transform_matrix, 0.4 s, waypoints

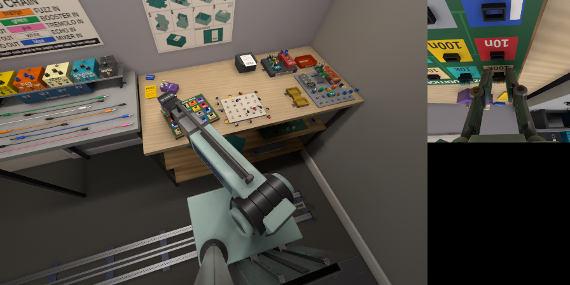R 692 243 49, 48 13 -87, -25 97 0, 20. Base. Camera 18 152 790, 47 -13 -87, -27 -96 0
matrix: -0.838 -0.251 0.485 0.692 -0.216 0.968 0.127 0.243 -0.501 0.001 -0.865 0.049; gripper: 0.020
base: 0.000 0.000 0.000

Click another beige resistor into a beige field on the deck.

matrix: -0.836 -0.259 0.484 0.697 -0.222 0.966 0.133 0.244 -0.502 0.004 -0.865 0.053; gripper: 0.035
